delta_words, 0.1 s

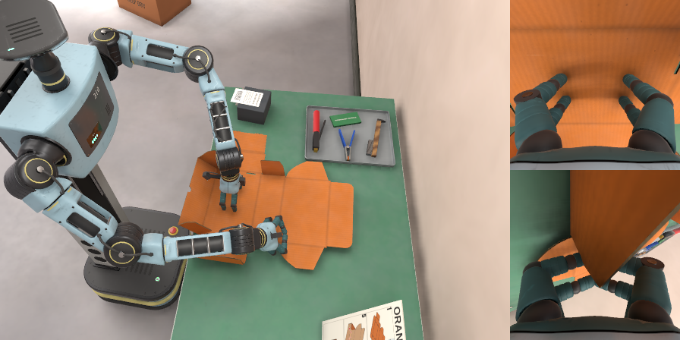R 82 1167 560, 55 71 43, -14 -43 89, 0, tips 19 -9 110, 19 5 109, -19 5 109, -19 -8 108. L -85 1204 720, 0 100 0, 17 0 99, 76, tips 18 46 131, 19 -46 131, -19 -46 131, -19 45 131. Base. Camera 1220, 0 82 57, 100 0 0

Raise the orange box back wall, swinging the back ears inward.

R left 36 up 29 away 8 tipaway 0 open 1t500509492i500488489m500487488r500512490 L down 6 away 1 tipaway 0 open 1t500500501i500500500m500500500r500500500 B500500500
